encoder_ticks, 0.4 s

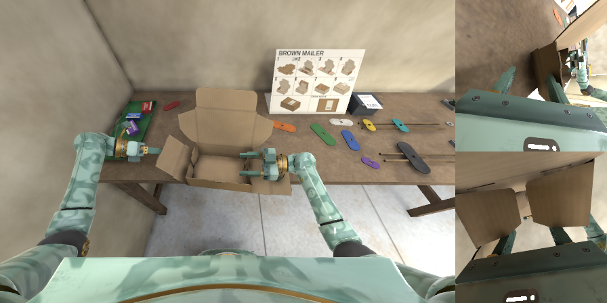R joints 15 13 -11 87 124 -92 119, 435 -56 80, 6 99 -11, -100 6 -3, 66. L joints 21 25 6 86 115 -107 11, 492 254 78, 24 -82 -52, -48 -56 67, 63. Torso joints 321. Base. Head 0 54. Camera 144 1 567, 58 0 -81, 0 -100 0
2222,2193,1924,3036,3459,1003,3407,66,2281,2337,2112,3030,3361,828,2170,63,321,0,0,2048,2048,2668

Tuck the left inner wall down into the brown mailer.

2221,2192,1924,3021,3462,994,3393,68,2279,2273,2046,3201,3247,868,2328,70,321,0,0,2048,2049,2668
